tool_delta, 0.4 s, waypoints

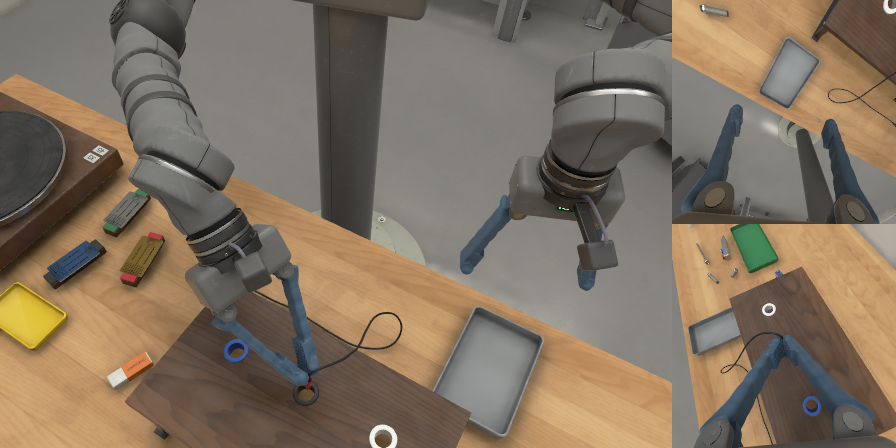R -41 574 246, 44 77 -47, -73 0 -68, 0. L 227 547 361, 0 100 0, -99 0 16, 124. Camera 758, 0 79 62, 100 0 0

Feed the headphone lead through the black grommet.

R497501502 L500500500
